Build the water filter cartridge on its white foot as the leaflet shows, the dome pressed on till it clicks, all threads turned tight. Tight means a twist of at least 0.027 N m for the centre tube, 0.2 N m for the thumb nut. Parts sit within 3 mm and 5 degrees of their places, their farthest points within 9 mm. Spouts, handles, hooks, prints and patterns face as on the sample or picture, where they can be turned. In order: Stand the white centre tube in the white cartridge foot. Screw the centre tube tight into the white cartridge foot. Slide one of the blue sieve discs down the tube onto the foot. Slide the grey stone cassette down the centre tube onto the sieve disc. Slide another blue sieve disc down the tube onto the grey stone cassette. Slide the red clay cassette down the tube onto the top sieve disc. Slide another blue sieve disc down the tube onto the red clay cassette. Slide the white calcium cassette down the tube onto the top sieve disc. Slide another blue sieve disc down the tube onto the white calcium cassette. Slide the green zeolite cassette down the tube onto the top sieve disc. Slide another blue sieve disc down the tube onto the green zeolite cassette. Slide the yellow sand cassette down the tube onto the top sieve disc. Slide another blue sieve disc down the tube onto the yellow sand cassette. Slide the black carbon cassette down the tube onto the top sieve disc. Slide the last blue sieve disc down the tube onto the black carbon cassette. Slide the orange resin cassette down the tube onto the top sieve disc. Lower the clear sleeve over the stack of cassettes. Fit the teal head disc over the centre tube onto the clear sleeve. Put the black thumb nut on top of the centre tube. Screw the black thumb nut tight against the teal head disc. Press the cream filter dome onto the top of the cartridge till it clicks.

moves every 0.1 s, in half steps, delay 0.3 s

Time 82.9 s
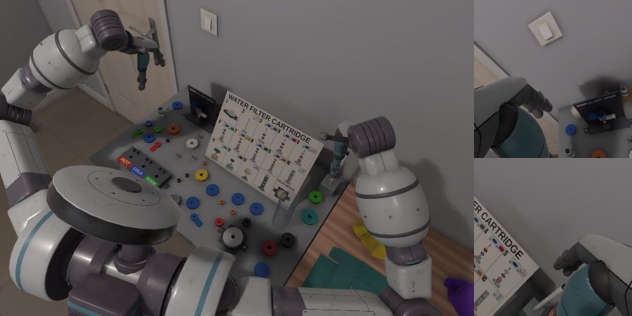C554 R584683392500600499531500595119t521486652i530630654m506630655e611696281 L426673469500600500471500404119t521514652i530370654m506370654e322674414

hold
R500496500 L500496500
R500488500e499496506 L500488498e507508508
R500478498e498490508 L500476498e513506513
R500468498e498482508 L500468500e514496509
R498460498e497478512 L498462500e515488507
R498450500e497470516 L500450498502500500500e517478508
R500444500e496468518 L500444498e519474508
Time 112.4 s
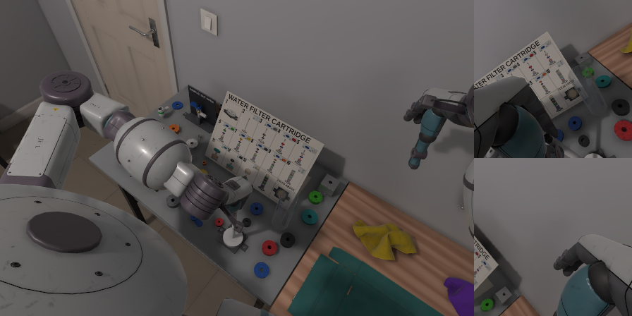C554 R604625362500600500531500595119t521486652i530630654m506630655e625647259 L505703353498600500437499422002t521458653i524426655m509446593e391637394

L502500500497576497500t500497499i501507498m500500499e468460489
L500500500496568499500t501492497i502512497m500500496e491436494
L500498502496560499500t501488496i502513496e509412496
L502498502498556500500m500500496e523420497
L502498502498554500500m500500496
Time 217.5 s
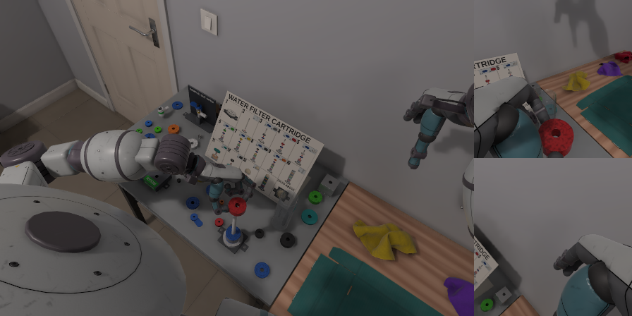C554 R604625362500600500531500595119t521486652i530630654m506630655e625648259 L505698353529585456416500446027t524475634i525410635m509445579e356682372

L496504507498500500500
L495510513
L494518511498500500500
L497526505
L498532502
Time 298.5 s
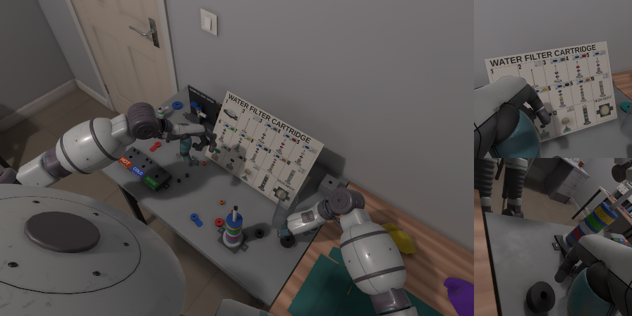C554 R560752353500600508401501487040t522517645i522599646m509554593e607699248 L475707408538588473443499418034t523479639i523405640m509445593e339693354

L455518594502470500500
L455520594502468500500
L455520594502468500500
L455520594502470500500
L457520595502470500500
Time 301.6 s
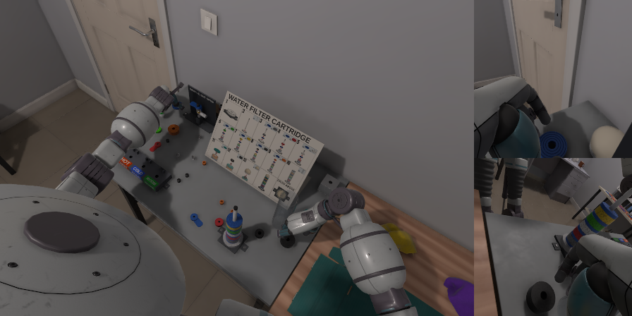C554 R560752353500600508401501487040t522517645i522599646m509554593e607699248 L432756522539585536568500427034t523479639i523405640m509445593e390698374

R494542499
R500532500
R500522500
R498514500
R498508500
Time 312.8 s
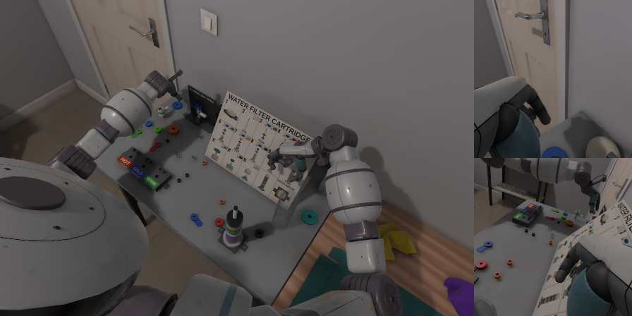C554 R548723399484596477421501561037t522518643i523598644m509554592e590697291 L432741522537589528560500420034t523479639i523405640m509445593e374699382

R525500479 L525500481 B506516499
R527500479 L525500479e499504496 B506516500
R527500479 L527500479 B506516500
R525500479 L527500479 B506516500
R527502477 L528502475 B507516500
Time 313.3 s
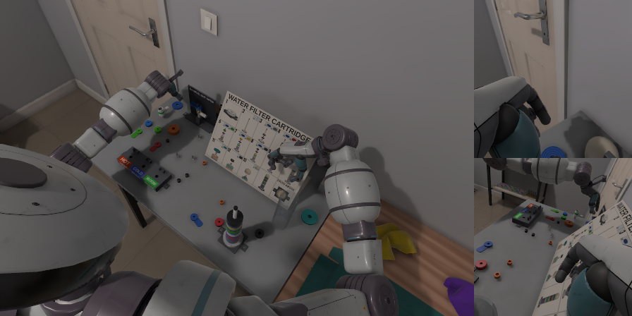C554 R548723399484596477421501561037t522518643i523598644m509554592e587696290 L432741522537589528560500420034t523479639i523405640m509445593e368702386

R529500478 L527500477 B507517500
R527500479 L527500479 B507517500
R525502479 L527502479 B506516500
R527500477 L527500477 B506516500
R527498477 L529498478 B506516500
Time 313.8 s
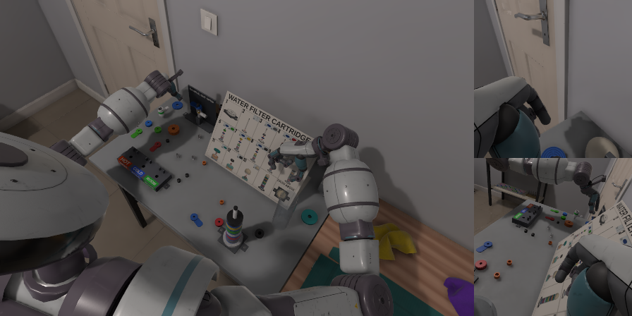C554 R548723399484596477421501561037t522518643i523598644m509554592e582694289 L432741522537589528560500420034t523479639i523405640m509445593e362704390

R527500479 L527500477e503504497 B506516500
R525500481 L525502479 B506515500
R525500481 L523502480 B506515500
R525500479 L525500481 B506515500
R525500479 L525500481 B506515500
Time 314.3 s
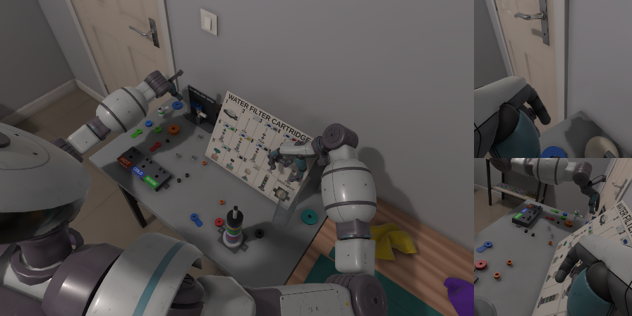C554 R548723399484596477421501561037t522518643i523598644m509554592e578692289 L432741522537589528560500420034t523479639i523405640m509445593e357706395

R522500482 L525500481 B506514500
R522500484 L522500482 B505513500
R522500484 L520500484 B505512500
R520500482 L520498484 B505512500
R518500483 L519498486 B505511500
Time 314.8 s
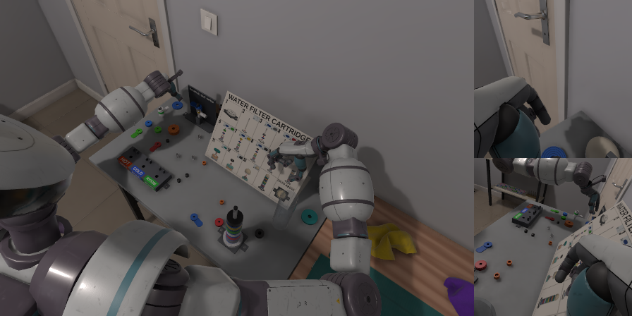C554 R548723399484596477421501561037t522518643i523598644m509554592e573690289 L432741522537589528560500420034t523479639i523405640m509445593e352708399

R515502487 L517502487 B504510500
R515500489 L515502487 B504510500
R515500487 L515500487e500502500 B503509500
R515498489 L515500489 B503508499
R512500490 L512500490 B503507500
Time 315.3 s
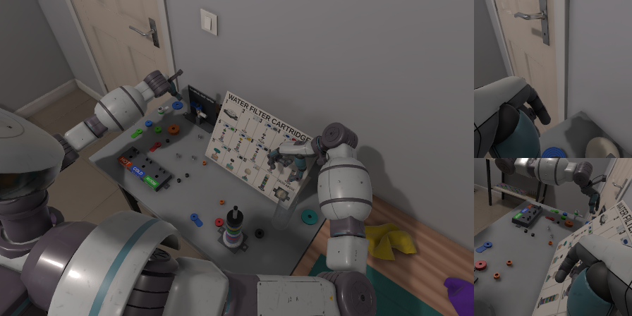C554 R548723399484596477421501561037t522518643i523598644m509554592e569688289 L432741522537589528560500420034t523479639i523405640m509445593e349710402

R510500492 L512498490 B503506500
R508502493 L510500494 B502505500
R507500495 L508502493 B501504500
R507500495 L505498495 B501504500
R505500495
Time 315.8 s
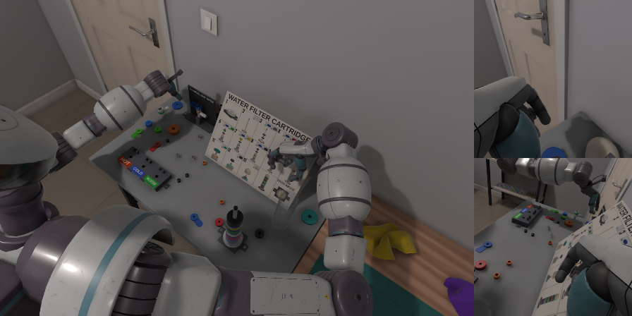C554 R548723399484596477421501561037t522518643i523598644m509554592e567687290 L432741522537589528560500420034t523479639i523405640m509445593e347710404

L502500498 B501501500
hold
hold
hold
hold
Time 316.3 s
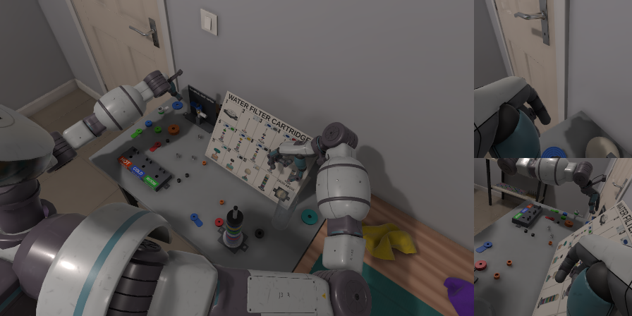C554 R548723399484596477421501561037t522518643i523598644m509554592e566686290 L432741522537589528560500420034t523479639i523405640m509445593e346711405

L500506498500502502500
L502516498497506503500
L500530498494510509500
L498540498491516512500
L499548496491518512500
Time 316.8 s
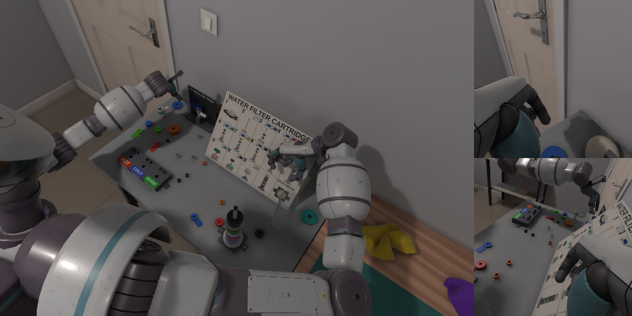C554 R548723399484596477421501561037t522518643i523598644m509554592e566686290 L433742522536589527559500419034t523479639i523405640m509445593e346711405

L497546497494516511500
L498538498496510507500
L500526500
L500514498
hold
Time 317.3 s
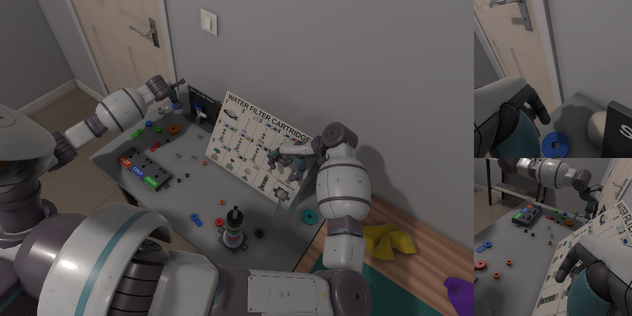C554 R548723399484596477421501561037t522518643i523598644m509554592e566686290 L432753521530594517548500412034t523479639i523405640m509445593e347711406

L500500500
hold
L500500502
L496502509
L493506515e498490508
L493520515
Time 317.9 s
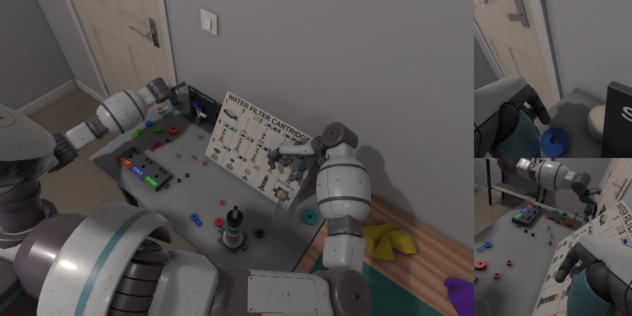C554 R548723399484596477421501561037t522518643i523598644m509554592e566686290 L432756521530594516547500412034t523479639i523405640m509445593e347711405

L493534513
L497536505
L498528502
L500518500
L500514500
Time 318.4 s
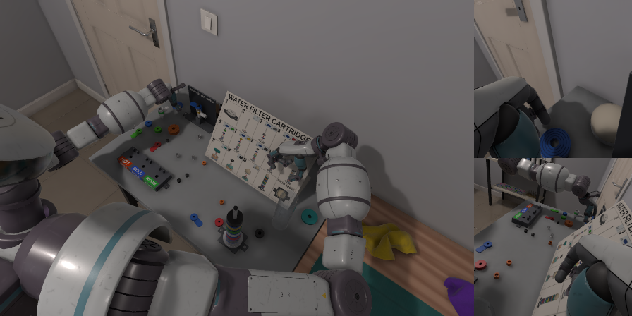C554 R548723399484596477421501561037t522518643i523598644m509554592e566686290 L430761524530594516547500412034t523479639i523405640m509445593e348710406

hold
L500508500
hold
hold
Lt501496495i501503495
L502508502t501495495i501505495
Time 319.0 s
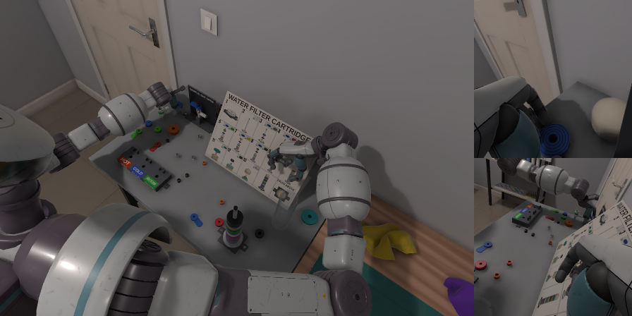C554 R548723399484596477421501561037t522518643i523598644m509554592e566686290 L430764524530594516547500412034t523479638i523405640m509445593e349711405

hold
L504500501t500497499i500500499
Lt500501503i500501500
Lt500499502i501503499m500500496
Li501504499
Lt500497498i501504499m500500496
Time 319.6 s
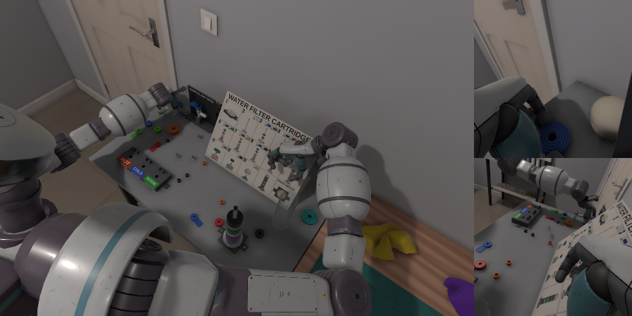C554 R548723399484596477421501561037t522518643i523598644m509554592e566686290 L431765524530594516547500412028t524475634i524408635m509445593e349712405

Lm500500496
Lt500496497m500500496
L500492500m500500496
L500482500t500495498i500505499m500500496
L500466498500502500500t501496499m500500496
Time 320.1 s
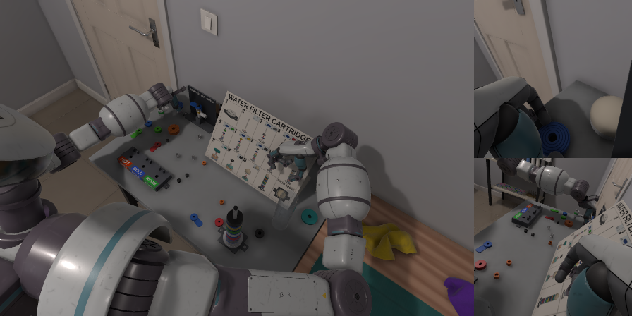C554 R548723399484596477421501561037t522518643i523598644m509554592e566686290 L431765524530594516547500412027t524475634i525409635m509445587e350712405

L502454492500504500500m500500496
L504432482500506500500e472486508
L507416469500510500500m500499497e463484508
L512408454498514500500e460486506
L515414440498518500500e459490501
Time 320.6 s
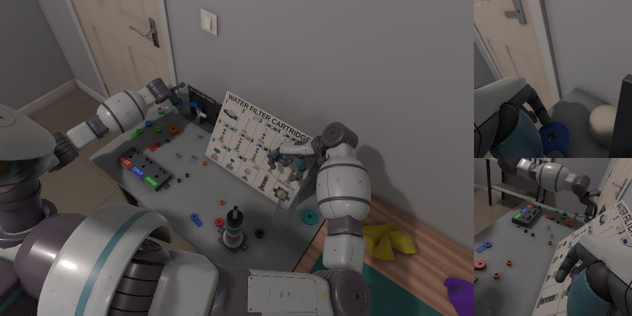C554 R548723399484596477421501561037t522518643i523598644m509554592e566686290 L431757523530594516546500411027t525474634i525410635m509445581e348711406

L519422431498522500500
L523428425498524500500
L526436418498526500500
L529444414498528500500e466494495
L532450411498528500500e470494497
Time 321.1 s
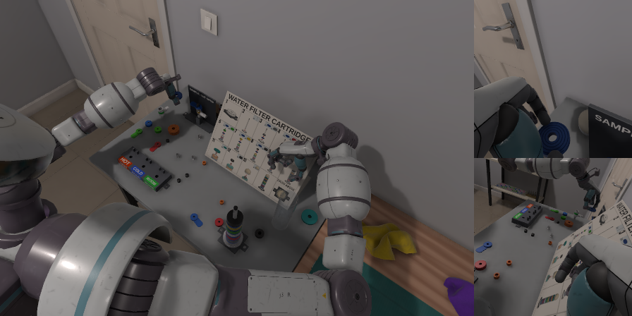C554 R548723399484596477421501561037t522518643i523598644m509554592e566686290 L435735508532594512532501405027t525474634i525410635m509444578e337708406

L532454409498526500500e478494497
L537460408498526500500e486498497
L541460409498528500500
L541466407498526500500
L543468405498526500500
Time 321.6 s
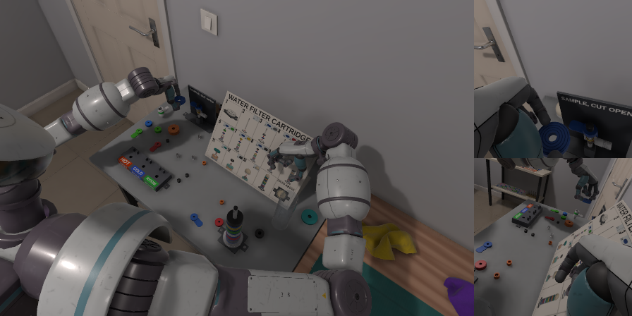C554 R548723399484596477421501561037t522518643i523598644m509554592e566687290 L443721485534594504509501400027t525474634i525410635m509444578e330707405

L547472406498526500500
L547474406498526500500e515500505
L548478404498524500500e519500506
L549478406498524502500e523502505
L550482404498526502500e530504504
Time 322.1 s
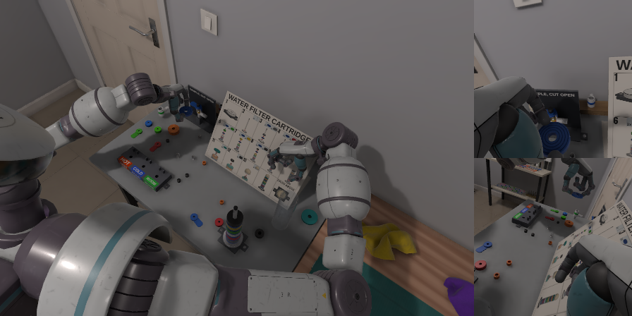C554 R548723399484596477421501561037t522518643i523598644m509554592e566686290 L454712460534594496486501401027t525474634i525410635m509444578e330708404

L549482406498526500500e532504505
L548484404498524500500e536506504
L547482406500524500500e542504505
L547482406500524502500e544504504
L548484404498524502500e548504504
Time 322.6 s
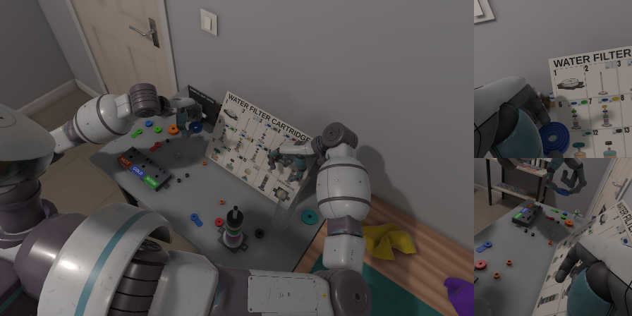C554 R548723399484596477421501561037t522518643i523598644m509554592e566687290 L467707435532594488465500406027t525474634i525410635m509444578e336709405

L548482404498524500500e550502505
L546486404500524500500
L545484406500522500500
L545484406498522500500
L546484404498522500500
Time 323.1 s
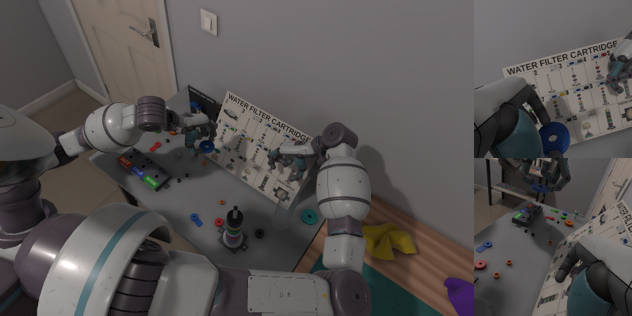C554 R548723399484596477421501561037t522518643i523598644m509554592e566686290 L479702409528594482445500416027t525474634i525410635m509444578e348710407

L546484404500522500500
L546482404500522500500e562474516
L546484404498522500500e558458527
L545484406498520500500e564470514
L545490406498520500500e571492493
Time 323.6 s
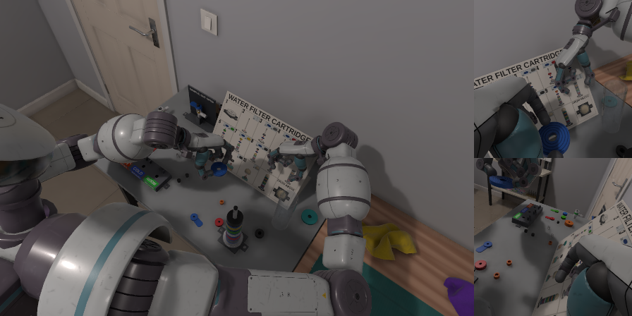C554 R548723399484596477421501561037t522518643i523598644m509554592e566686290 L491698383524594477430501429027t525474634i525410635m509444578e365711406

L542496413498518500500
L534504428498516500500
L522512454498510500500
L511514476
L504510493498502500500
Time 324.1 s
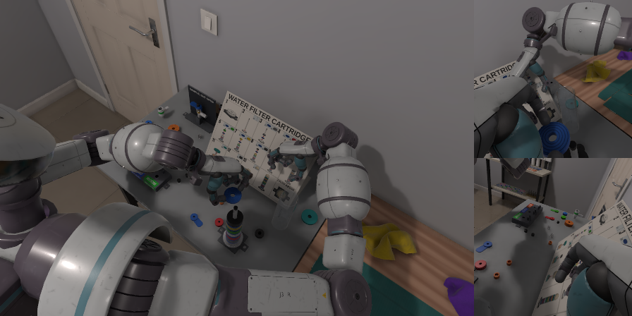C554 R548723399484596477421501561037t522518643i523598644m509554592e566686290 L503696359519594473418500442027t525474634i525410635m509444578e383705407

L500504498
hold
hold
L498508502
L495518503
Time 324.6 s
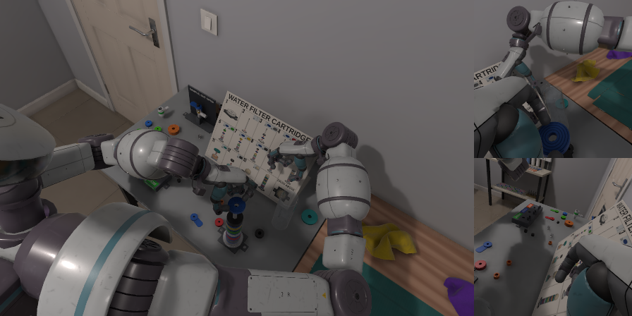C554 R548723399484596477421501561037t522518643i523598644m509554592e566686290 L505698354518594471416499445027t525474634i525410635m509444578e387707405

L495526503
L498530502
L500546500
L502560500e470522489
L500560500
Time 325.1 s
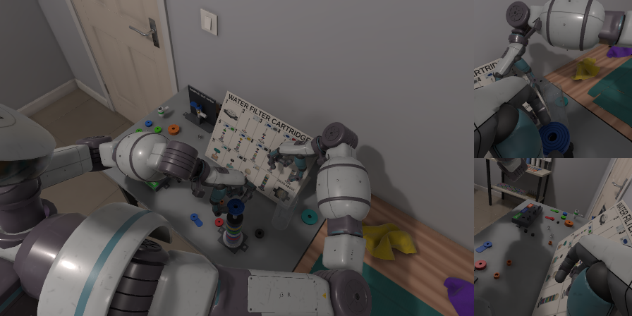C554 R548723399484596477421501561037t522518643i523598644m509554592e566686290 L504703354518594471416499445027t525474634i525410635m509444578e384709404

L500546502
L500534500
L500522500
L500510500
hold
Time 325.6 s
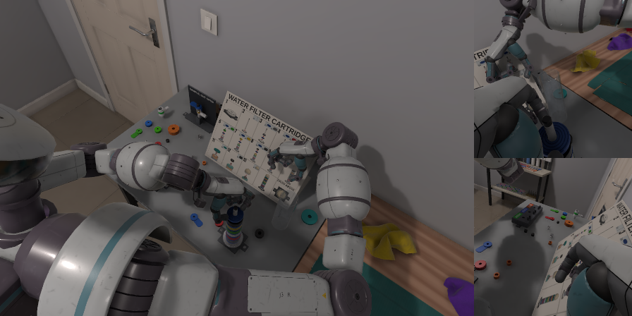C554 R548723399484596477421501561037t522518643i523598644m509554592e566686290 L504715354518594471416499445027t525474634i525410635m509444578e378714401

hold
R501490496 L500498500t500497499i501504499
R503476488 Lt500499500i500501500
R508460465500498500500 L500494498t500501500i500499500
R513450441498494502500 L498494500
R520446420497490503500 L494492507t500501500i500499500
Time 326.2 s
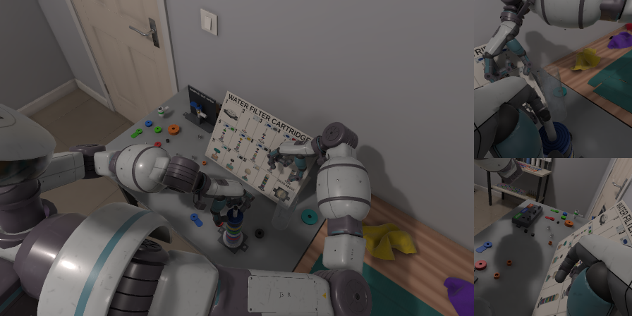C554 R548722399484596477421501561037t522518643i523598644m509554592e566686290 L504717354518594471416499445027t525474634i525410635m509444578e377715400

R522450411497486503500 L490492518t499503502i499497502m500501504
R519456412498482502500 L477490540t497506507i498495507m500502508
R517464422496482501500 L464490564500498500500t496506510i498496509m500502509
R510480445496486501500 L451498583500496500500t497504508i498497507m500501509e423482526
R507494467498492502500 L445512592500494500500t498501504i499497505m500499506e409482523
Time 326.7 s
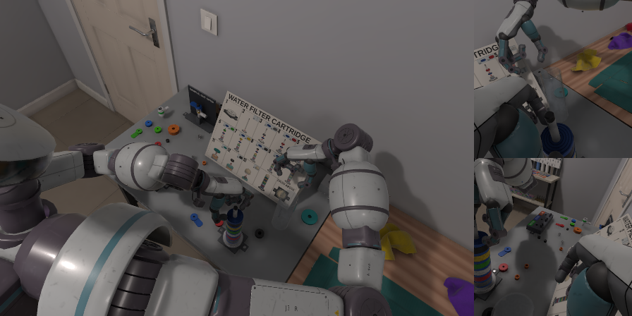C554 R552710383484596475417501556037t522518643i523598644m509554592e571676277 L503716356518594471416499446030t525476634i524408636m509445579e376714401

R503500484498496502500 L444522594500494500500m500499504
L447526593500494500500m500499502
L447528593500494500500t501502501m500500502
L445528592500494500500
L445530592500494500500
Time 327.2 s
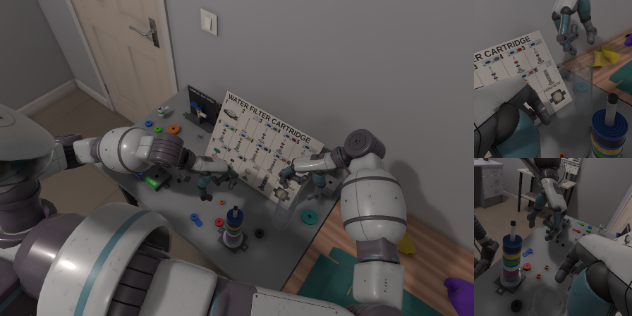C554 R555705370487595473412501547037t522518643i523598644m509554592e573667267 L491717377519594472418500443038t520482644i522401646m509446591e356710406

L445530592500494500500e420480499
L443530592500494500500e425478498
L443528592500494500500e429478495
L443530590500494500500e436480492
L445528590500494500500e442480493
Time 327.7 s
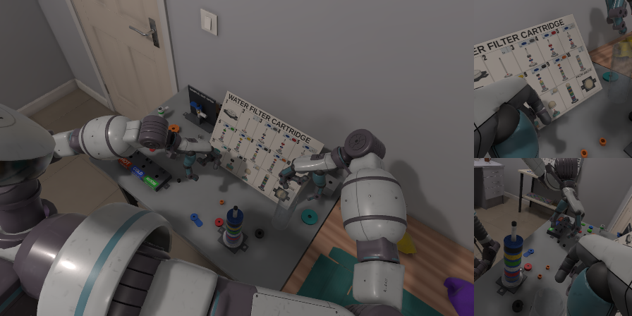C554 R555705369486595472412501547037t522518643i523598644m509554592e573667267 L477724401521594473421500438040t521484645i522401647m509446593e334707406

L445528592500494500500e448482493
L445526592500494500500e452480494
L445526592502494500500e458480495
L444526594502492500500e464482496
L445528592
